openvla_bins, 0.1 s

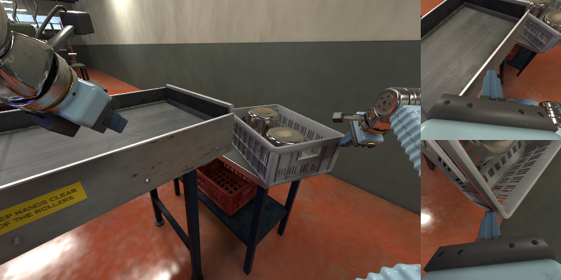R 462 11 598, 10 42 90, 13 -90 41, 0. L -172 -31 322, 9 24 97, 90 39 -18, 0. Head -40 29. Camera 1172, 0 -88 -48

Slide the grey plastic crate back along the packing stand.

132 123 136 129 127 121 0 128 128 128 128 128 128 0 128 128
